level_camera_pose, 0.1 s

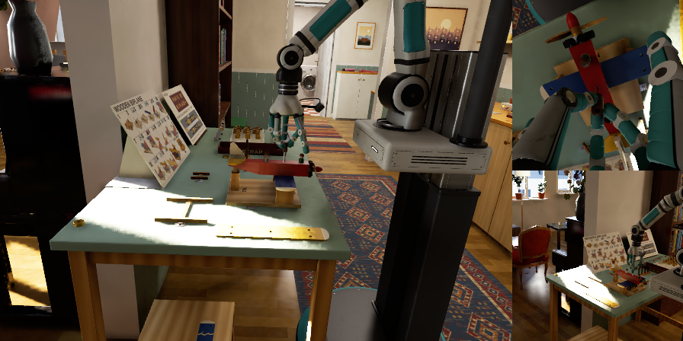R 102 283 1050, 1 100 -4, -96 0 -26, 12, tips 0 -13 146, 92 -30 144, 8 11 146, -9 11 146, -89 -29 145. Base. Camera 455, 1 34 94, 100 -4 0
R525571512501600496404500474012t500500500i500500500m500500500r500500500l500500500 B500500500

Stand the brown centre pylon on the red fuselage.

R525571512501600496404500474000t500507497m497494496r502496498
